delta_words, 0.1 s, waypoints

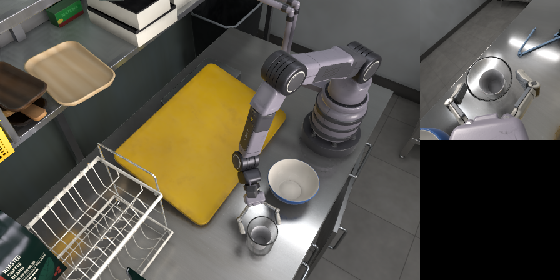R 140 942 428, 21 59 -78, -97 1 -25, 92. Camera 1034, 0 78 62, 100 0 0

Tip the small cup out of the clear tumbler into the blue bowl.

R right 2 down 3 near 4 ccw 1
